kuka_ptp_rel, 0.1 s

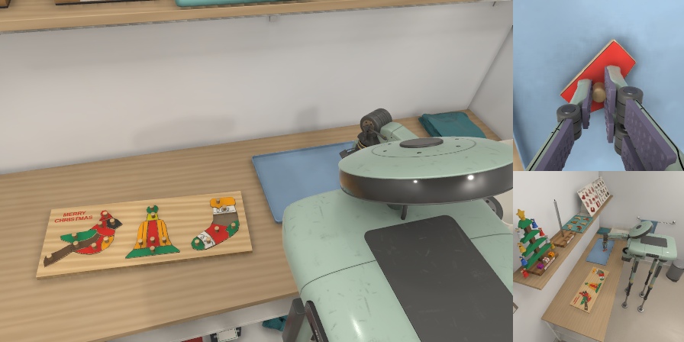R joints 94 99 -79 116 -77 95 -65, 578 -244 35, 0 0 -100, 100 -3 0, 11. Torso joints 505. Base. Camera -183 368 976, 66 -22 -72, -26 -96 6

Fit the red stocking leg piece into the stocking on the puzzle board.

PTP_REL {A1 -0.15, A2 0.67, A3 0.83, A4 -0.28, A5 0.97, A6 0.49, A7 0.64}
GRIP(7.6)
